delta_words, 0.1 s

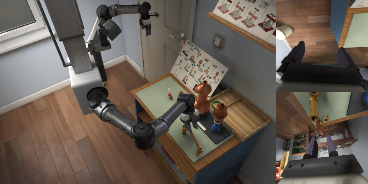R 221 1083 715, 20 88 -44, 92 -1 40, 28. L -12 925 1507, 0 100 0, 30 0 -95, 94. Base. Camera 2115, -6 73 68, 100 8 0

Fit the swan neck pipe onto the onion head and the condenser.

R left 1 down 9 near 2 cw 1 L right 0 B500500500
